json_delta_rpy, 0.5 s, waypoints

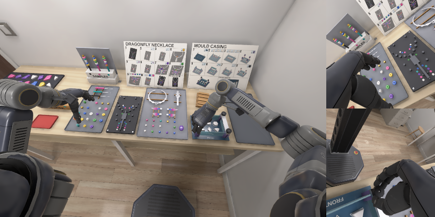R 433 -151 83, 1 0 -100, -72 70 0, 18, tips 15 30 124, 25 63 126, 7 65 126, -10 41 61, -21 40 55. L 403 369 230, 0 0 -100, -100 0 0, 96, tips 15 12 123, 21 -106 124, 4 -106 125, -13 -107 122, -28 -104 102. Base. Camera 107 8 664, 60 5 -80, 9 -100 0

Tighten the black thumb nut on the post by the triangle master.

{"right": {"position": {"x": -1.3, "y": -0.1, "z": 0.6}, "rotation": {"roll": 0.1, "pitch": 0.1, "yaw": -61.8}, "grip": 0.04, "thumb": {"thumb_x": 1.0, "thumb_y": 10.2, "thumb_z": -2.8}, "index": {"index_x": -1.6, "index_y": -7.2, "index_z": -2.0}, "middle": {"middle_x": -0.7, "middle_y": -7.5, "middle_z": -2.7}, "ring": {"ring_x": 0.0, "ring_y": 1.1, "ring_z": -3.6}, "little": {"little_x": -0.4, "little_y": 0.8, "little_z": -2.7}}, "left": {"position": {"x": 0.2, "y": 0.1, "z": 0.0}, "rotation": {"roll": 0.0, "pitch": -0.1, "yaw": 0.0}}}
